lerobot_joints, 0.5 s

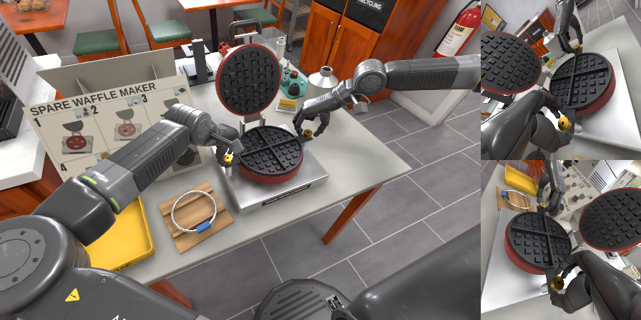R joints 126 46 -120 102 109 -40 -4, 531 -144 902, -1 0 -100, 61 79 -1, 33, tips 15 23 124, 24 71 126, 6 71 125, -10 40 66, -21 39 60. L joints 116 48 -107 102 102 -47 -4, 531 133 904, 0 0 -100, -58 82 0, 32, tips 15 -23 125, 24 -70 125, 6 -70 125, -10 -40 66, -22 -39 60. Torso joints 192. Base. Camera 133 266 1394, 59 -25 -77, -39 -92 0
{"right_j1.pos": 125.6, "right_j2.pos": 46.0, "right_j3.pos": -120.4, "right_j4.pos": 102.4, "right_j5.pos": 109.1, "right_j6.pos": -39.8, "right_j7.pos": -4.4, "right_grip.pos": 34, "right_thumb_x.pos": 15.0, "right_thumb_y.pos": 22.8, "right_thumb_z.pos": 124.2, "right_index_x.pos": 24.0, "right_index_y.pos": 71.0, "right_index_z.pos": 125.8, "right_middle_x.pos": 6.4, "right_middle_y.pos": 70.7, "right_middle_z.pos": 125.2, "right_ring_x.pos": -9.7, "right_ring_y.pos": 40.3, "right_ring_z.pos": 66.1, "right_little_x.pos": -21.5, "right_little_y.pos": 39.2, "right_little_z.pos": 59.5, "left_j1.pos": 115.8, "left_j2.pos": 47.5, "left_j3.pos": -106.7, "left_j4.pos": 101.8, "left_j5.pos": 102.4, "left_j6.pos": -47.1, "left_j7.pos": -3.6, "left_grip.pos": 33, "left_thumb_x.pos": 15.0, "left_thumb_y.pos": -23.3, "left_thumb_z.pos": 124.5, "left_index_x.pos": 24.2, "left_index_y.pos": -70.4, "left_index_z.pos": 125.1, "left_middle_x.pos": 6.4, "left_middle_y.pos": -70.4, "left_middle_z.pos": 125.0, "left_ring_x.pos": -9.9, "left_ring_y.pos": -40.3, "left_ring_z.pos": 65.8, "left_little_x.pos": -21.5, "left_little_y.pos": -39.1, "left_little_z.pos": 59.5, "t1.pos": 192.0, "forward.pos": 0.0, "left.pos": 0.0, "turn_left.pos": 0.0}

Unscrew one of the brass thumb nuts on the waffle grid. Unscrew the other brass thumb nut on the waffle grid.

{"right_j1.pos": 127.5, "right_j2.pos": 42.3, "right_j3.pos": -119.8, "right_j4.pos": 113.3, "right_j5.pos": 70.9, "right_j6.pos": -53.9, "right_j7.pos": 66.9, "right_grip.pos": 35, "right_thumb_x.pos": 14.9, "right_thumb_y.pos": 22.9, "right_thumb_z.pos": 124.2, "right_index_x.pos": 24.1, "right_index_y.pos": 70.9, "right_index_z.pos": 125.9, "right_middle_x.pos": 6.4, "right_middle_y.pos": 70.7, "right_middle_z.pos": 125.2, "right_ring_x.pos": -9.7, "right_ring_y.pos": 40.3, "right_ring_z.pos": 66.2, "right_little_x.pos": -21.2, "right_little_y.pos": 39.2, "right_little_z.pos": 58.9, "left_j1.pos": 103.3, "left_j2.pos": 40.8, "left_j3.pos": -91.1, "left_j4.pos": 82.3, "left_j5.pos": 123.7, "left_j6.pos": -70.9, "left_j7.pos": -57.8, "left_grip.pos": 35, "left_thumb_x.pos": 15.0, "left_thumb_y.pos": -22.3, "left_thumb_z.pos": 124.5, "left_index_x.pos": 24.2, "left_index_y.pos": -70.5, "left_index_z.pos": 125.1, "left_middle_x.pos": 6.4, "left_middle_y.pos": -70.4, "left_middle_z.pos": 124.9, "left_ring_x.pos": -9.7, "left_ring_y.pos": -40.2, "left_ring_z.pos": 65.7, "left_little_x.pos": -21.4, "left_little_y.pos": -39.1, "left_little_z.pos": 59.7, "t1.pos": 192.1, "forward.pos": -0.2, "left.pos": -0.2, "turn_left.pos": 0.0}
